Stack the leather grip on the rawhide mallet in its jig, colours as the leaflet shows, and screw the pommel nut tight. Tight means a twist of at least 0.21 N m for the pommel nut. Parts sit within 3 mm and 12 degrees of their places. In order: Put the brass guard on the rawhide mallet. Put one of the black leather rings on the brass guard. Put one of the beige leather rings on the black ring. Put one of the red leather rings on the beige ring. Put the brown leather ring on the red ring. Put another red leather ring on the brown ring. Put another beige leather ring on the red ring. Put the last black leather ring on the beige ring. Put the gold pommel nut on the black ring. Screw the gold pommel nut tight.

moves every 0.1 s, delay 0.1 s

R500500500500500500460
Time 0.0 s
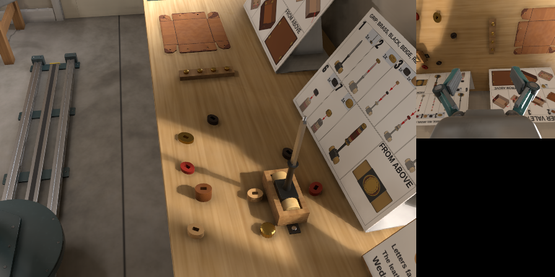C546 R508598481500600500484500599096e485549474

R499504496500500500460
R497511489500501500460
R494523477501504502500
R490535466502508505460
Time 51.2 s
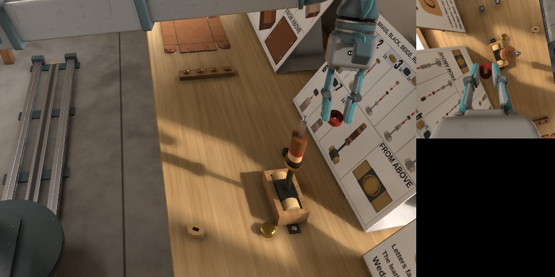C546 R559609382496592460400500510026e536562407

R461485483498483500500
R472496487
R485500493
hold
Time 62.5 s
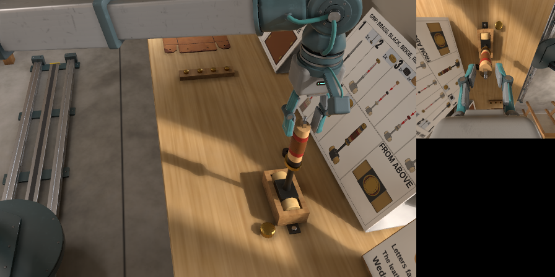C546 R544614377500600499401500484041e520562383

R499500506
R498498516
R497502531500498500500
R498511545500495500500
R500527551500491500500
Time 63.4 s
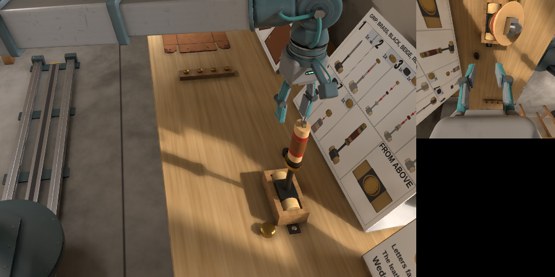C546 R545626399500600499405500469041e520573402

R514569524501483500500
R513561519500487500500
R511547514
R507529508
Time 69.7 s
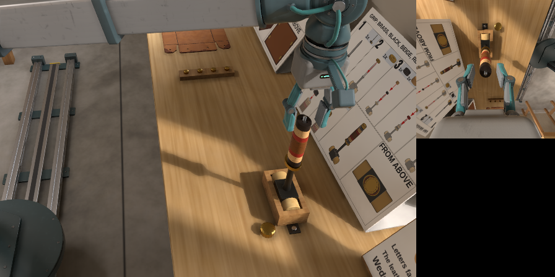C546 R544610376500600499401500483046e520559382

R502520448500504500500
R497537452500514500500
R491553462500527500500
R485565478500538500500
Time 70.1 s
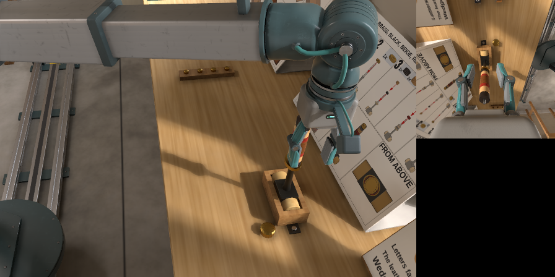C546 R544618359500600500400500493046e521564368

R481570491500544500500
R478572501500544500500
R478570506500541500500
R481558508500528499500
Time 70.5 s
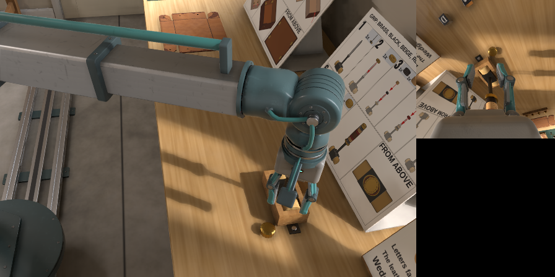C546 R538639355499600500407499536046e515585363

R486543507500515499500
R492524504
hold
hold
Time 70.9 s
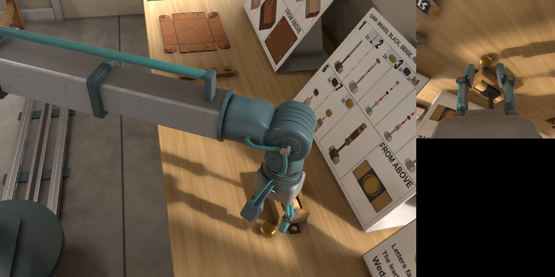C546 R533656358500600500419500558046e509599366

hold
hold
R500506500
R500513501
R500520501
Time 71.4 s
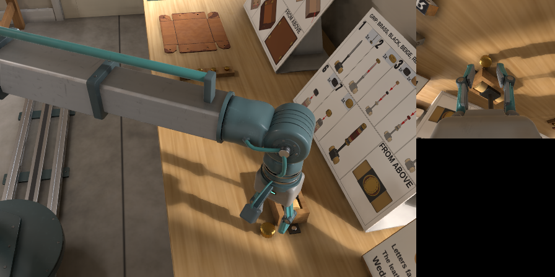C546 R533658358500600500419500558046e509600366

R500521501
R500518500
R500513500
R500508500
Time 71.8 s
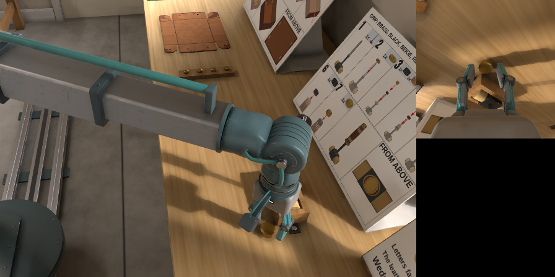C546 R533665358500600500419500558046e509606366

R500503500
hold
hold
R500500500500501500476
hold
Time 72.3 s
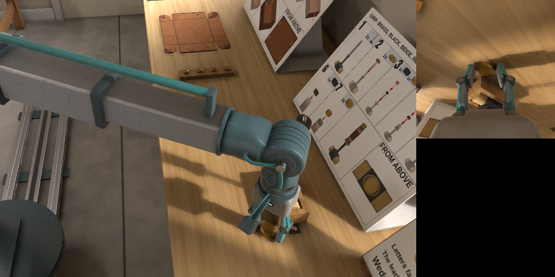C546 R533666358500600500419500558046e509608366

hold
hold
hold
hold
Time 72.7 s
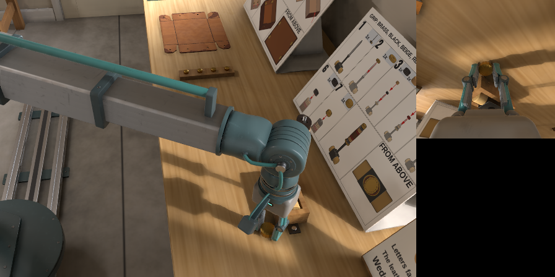C546 R533666358500600500419500559029e509608366

R500498500500499500500
R500488500500498500490
R500476499500494500500
R499459498500484500500
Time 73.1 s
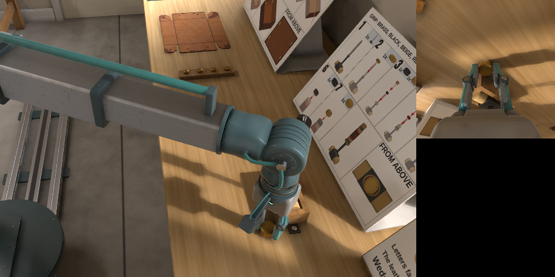C546 R533664358500600500418500558029e509607366

R498448497500472501500
R498442497500462500500
R498443496500457500500
R498445496500455500500
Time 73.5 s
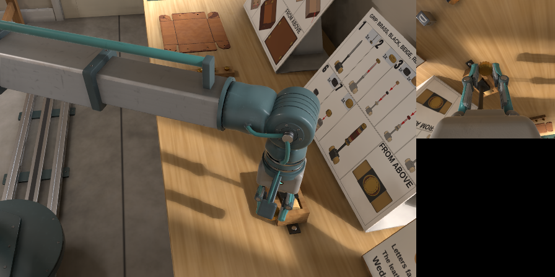C546 R532649357500600500406500534028e509593365

R498446496500454500500
R498446497500454500500
R498446498500454500500
R500447501500454500500
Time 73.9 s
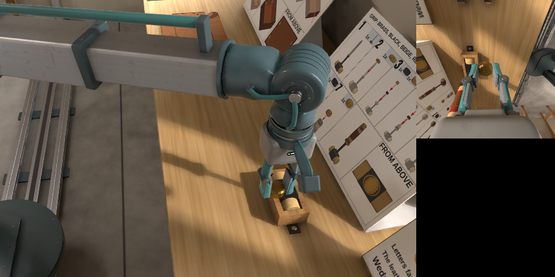C546 R532630356500600500402500480028e508576364

R503447506500455500500
R509451515500455500500
R514455525500457501500
R522465539500464501500
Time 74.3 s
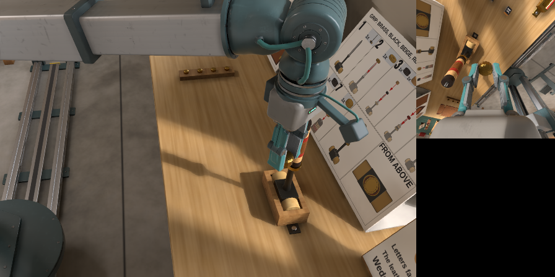C546 R533610358500600500431500427028e509560365

R527476547500475500500
R526488546500486500500
R520497536
R511500521
